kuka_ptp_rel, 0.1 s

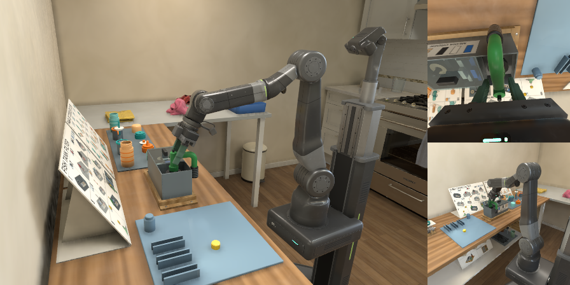R joints 15 19 83 6 52 -13, 562 -187 158, 45 -4 -89, 8 100 0, 42. Torso joints 341. Base. Camera 908 745 573, -45 -83 -34, -88 47 3

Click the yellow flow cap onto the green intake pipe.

PTP_REL {A1 -0.03, A2 -0.64, A3 -1.90, A4 -0.20, A5 2.52, A6 0.35}
